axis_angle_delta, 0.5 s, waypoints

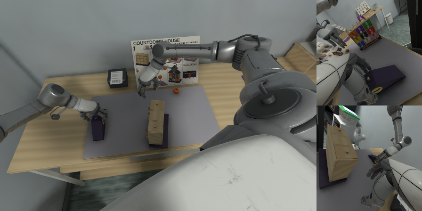R 575 -285 142, 0 -1 -100, -3 100 -1, 60, tips 12 13 134, 26 89 135, 7 89 135, -11 43 71. L 620 22 72, -1 0 -100, 43 90 0, 72, tips 11 -7 134, 26 -95 136, 7 -94 136, -11 -43 71. Base. Head -33 55. Camera 117 -41 758, 47 -31 -82, -55 -84 0

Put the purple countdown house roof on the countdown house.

right position: 0.0 0.0 0.0; gripper: 6.0; index: 0.0 0.0 0.0; middle: 0.0 0.1 0.0; ring: 0.0 0.0 0.0
left position: 0.0 0.0 -1.2; rotation: 0.28 -0.96 0.04 0.3; gripper: 5.7; thumb: 0.1 -0.7 0.0; index: 0.0 0.9 0.0; middle: 0.0 1.0 0.0; ring: 0.0 0.0 0.0
base: 0.0 0.0 0.0
